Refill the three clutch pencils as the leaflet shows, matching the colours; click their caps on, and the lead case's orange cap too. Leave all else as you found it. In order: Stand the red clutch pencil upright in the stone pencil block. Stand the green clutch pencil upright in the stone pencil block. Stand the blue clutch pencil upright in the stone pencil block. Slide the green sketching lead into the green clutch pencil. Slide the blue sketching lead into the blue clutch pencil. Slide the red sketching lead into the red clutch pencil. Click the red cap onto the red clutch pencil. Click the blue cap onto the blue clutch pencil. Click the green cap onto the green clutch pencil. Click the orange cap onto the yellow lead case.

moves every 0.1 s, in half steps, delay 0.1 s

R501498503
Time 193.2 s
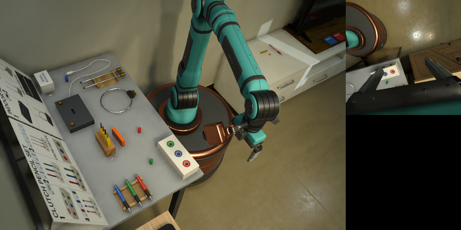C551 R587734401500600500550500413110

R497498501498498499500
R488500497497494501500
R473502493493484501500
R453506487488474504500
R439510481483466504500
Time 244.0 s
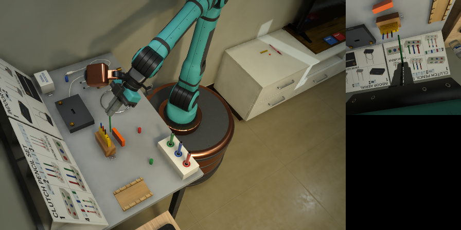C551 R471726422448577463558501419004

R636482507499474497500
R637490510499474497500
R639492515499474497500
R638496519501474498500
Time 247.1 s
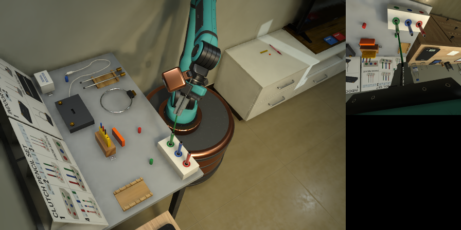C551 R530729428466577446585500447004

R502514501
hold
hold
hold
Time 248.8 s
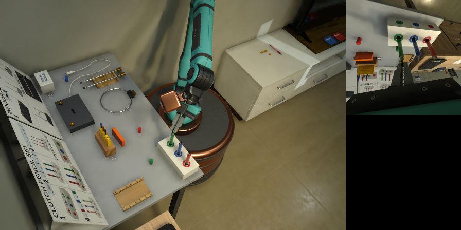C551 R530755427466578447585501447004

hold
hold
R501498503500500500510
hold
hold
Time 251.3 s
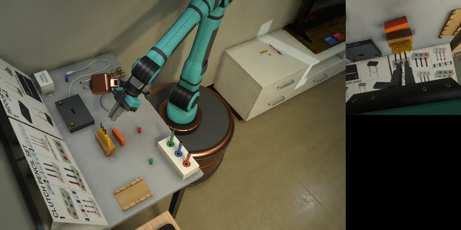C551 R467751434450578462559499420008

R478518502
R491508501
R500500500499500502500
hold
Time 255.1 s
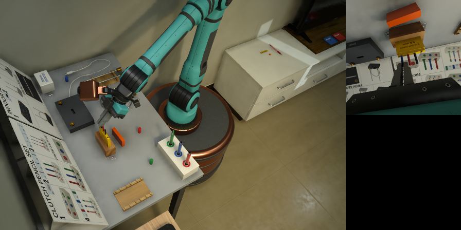C551 R458760433448577464557500418004

R502464501
R502434501
R503410503
R504392502
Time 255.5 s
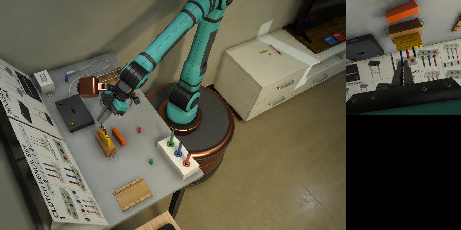C551 R458754433448577464557500418004

R504386502
R504386500
R514390497500498500500
R548410483499492502500
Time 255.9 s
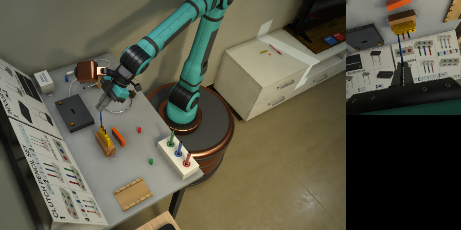C551 R459734433448577464557500418004

R587434469499484502500
R617458460499480502500
R630470459500476500500
R635480461501476498500
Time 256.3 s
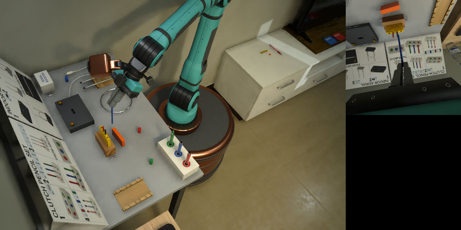C551 R473723428450577460564501423004

R640486465501474498500
R641492468499474497500
R642494473499474497500
R642496477499474497500
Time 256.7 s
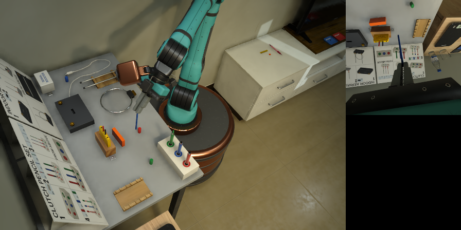C551 R497721421456577453574501433004

R644500482501474498500
R644504487501474498500
R643508490501474498500
R628514495499476497500
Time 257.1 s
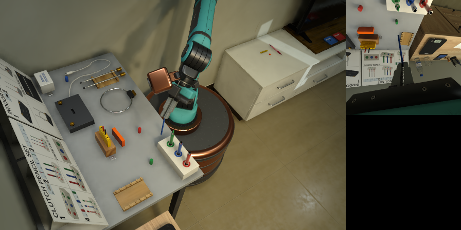C551 R521721417464577448583501445004

R607520497499480497500
R569526501
R537528500501492498500
R513522501
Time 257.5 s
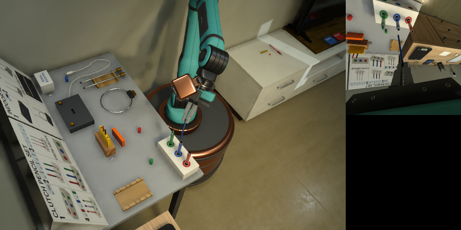C551 R537724416470577444589501454004

R504510500500498500500
hold
hold
hold
hold
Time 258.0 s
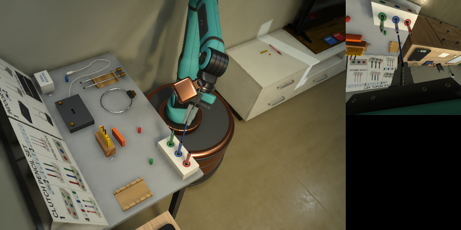C551 R538727416471577443589501455004

hold
R501504503
R500510504501500498500
R500516504
R501518503
R502518501
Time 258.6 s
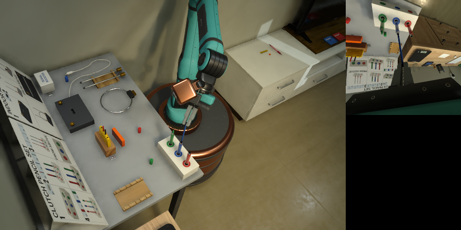C551 R538729417471578444589500455004

R502514501
hold
hold
hold
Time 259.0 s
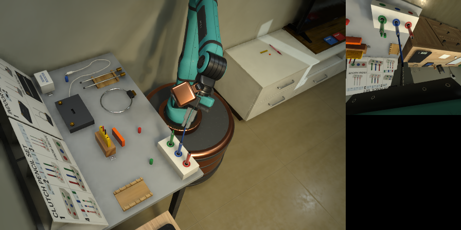C551 R538731417472578444589500455004

R502510501
R502524501
R502542501
R502554501
R502568501
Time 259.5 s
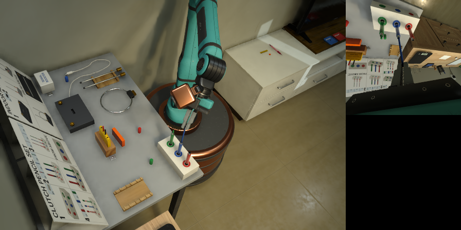C551 R538735416471578444589500455004

R502576501
R503578503
R503572503
R501556503
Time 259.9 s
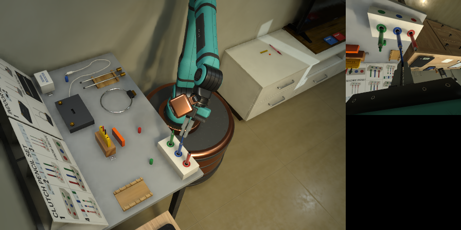C551 R538748416471578444589500455004

R502540501
R502522501
hold
hold
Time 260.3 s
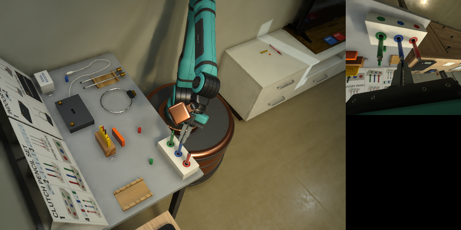C551 R538756416471578444589500455004

hold
R501496503500500500510
hold
hold
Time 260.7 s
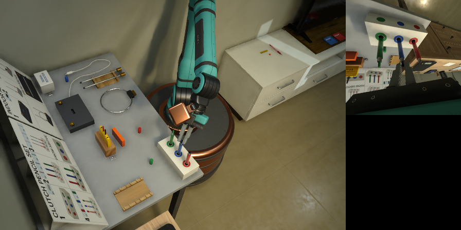C551 R538756417472578444589500455014

R502498501
hold
hold
R499486502
R493472501500502500500
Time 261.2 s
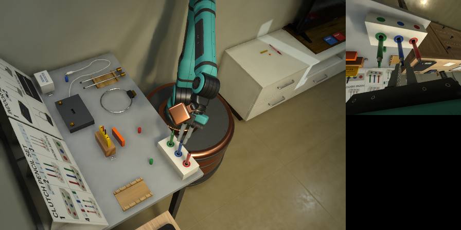C551 R538756416472578444589500455014

R466462503499508502500
R436462503499514502500
R402470507499520502500
R383476510498522499500
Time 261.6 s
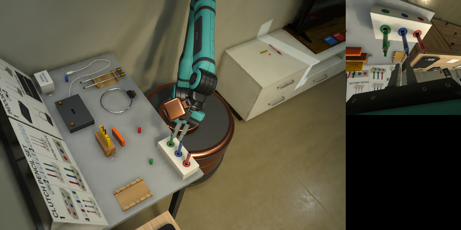C551 R531751417468577445587500450014

R371486513499524502500
R368490516499526502495
R368494521499528502500
R368496525499528502500
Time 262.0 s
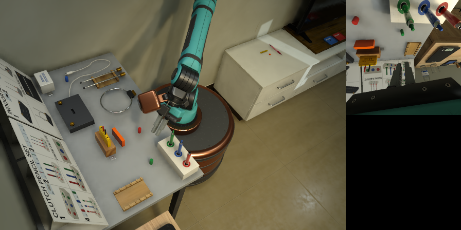C551 R509748419461577450579499439008

R370498530499526502500
R371502535500526504500
R372504537498526504500
R373508540500526504500
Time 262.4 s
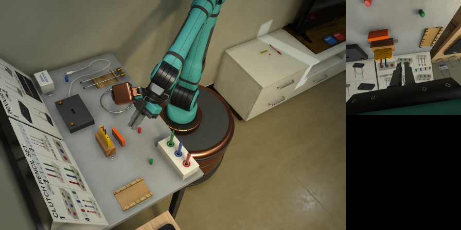C551 R487748424454577456569499427008

R382514538499524502500
R399520534501520503500
R429524520499514502500
R458526508
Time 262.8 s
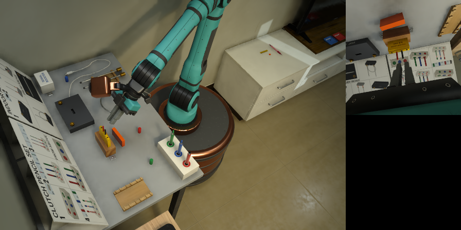C551 R467751431448577462559499419008

R480518500
hold
hold
hold
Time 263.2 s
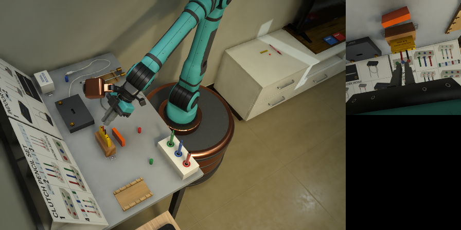C551 R463754431447576463557500418008

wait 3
R498504499500502500500
R496512500
R491520496502502501500
R489524495502502501500
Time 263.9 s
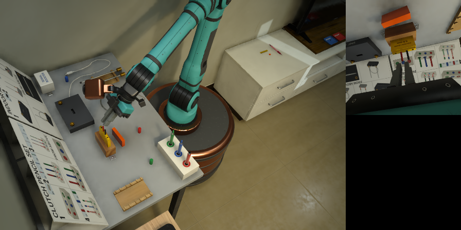C551 R463756431447576464556500417008

R490524494
R492522494
hold
hold
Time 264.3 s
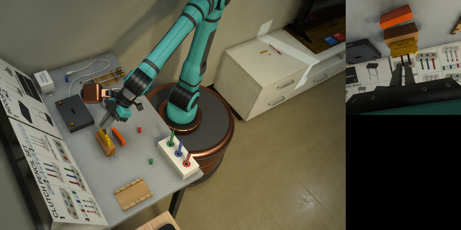C551 R461760430446576465556501417008

hold
R501498503
hold
R501498503500500500492
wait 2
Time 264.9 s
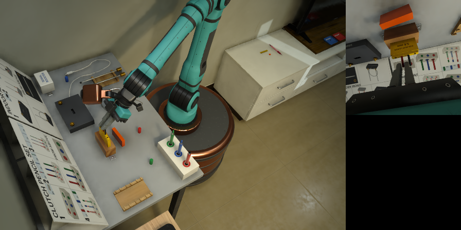C551 R461761430446576465556501417005

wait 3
R500484500
R500466500
R502436501
R501414503
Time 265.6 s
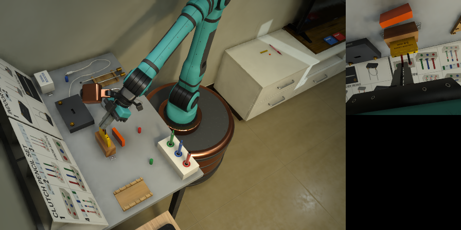C551 R461759429446576465556501417004

R501396503
R501390503
R501388503
R507392499500498500500
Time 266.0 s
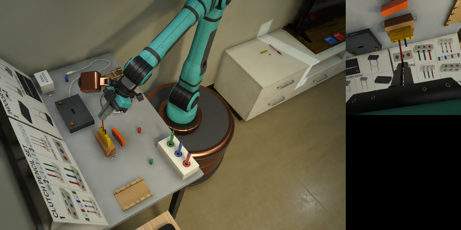C551 R461743430446577465556501417004

R537408483500492500500
R574430468500486500500
R605452455498480499500
R620466451498476499500
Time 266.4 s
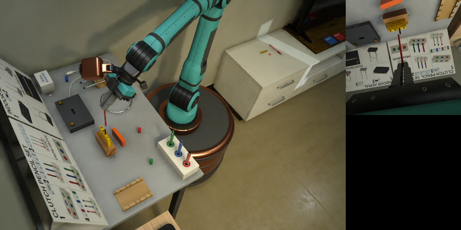C551 R466727427448577463559501419004

R627478451498474499500
R630484453498474499500
R633490456499474497500
R635492461499474497500
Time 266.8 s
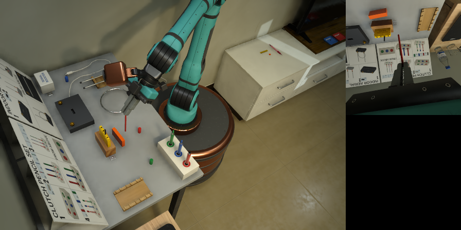C551 R486722418453576456569501428004

R637494464499472497500
R637496468499472497500
R637498473499472497500
R638502475501472498500
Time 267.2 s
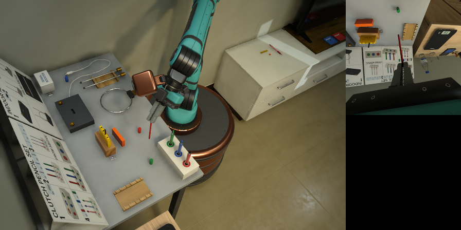C551 R509720411461576449580501439004

R640504481501472498500
R637510484501474498500
R622514488499476497500
R599520492499480497500
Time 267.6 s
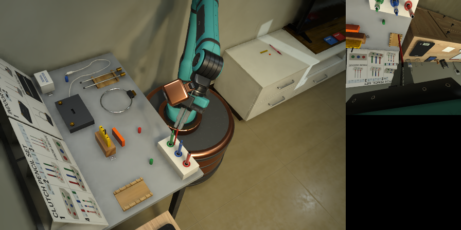C551 R533721407469577444588501453004

R564524497
R533526499
R513520501
hold
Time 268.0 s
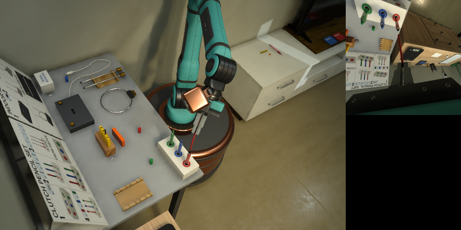C551 R546725405475577441592500460004

hold
R501498503
hold
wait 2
R501504503497498503500
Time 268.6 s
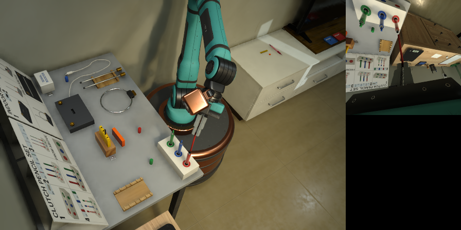C551 R546726405475577441592500461004

R503510503494498504500
R503516503493500506500
R503518503
R501518503497500501500
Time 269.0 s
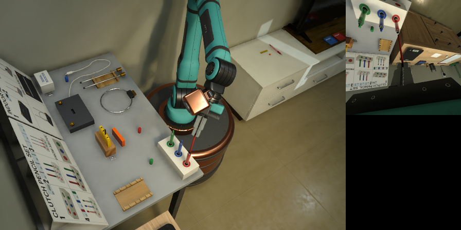C551 R546729405473574439592501461004

R501516503
hold
hold
hold
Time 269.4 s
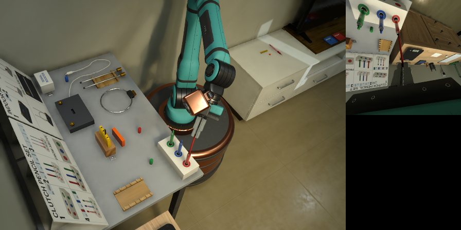C551 R546730406473573437592500461004

hold
R500502500
R500496500
R500488500
R502480501
R504476502
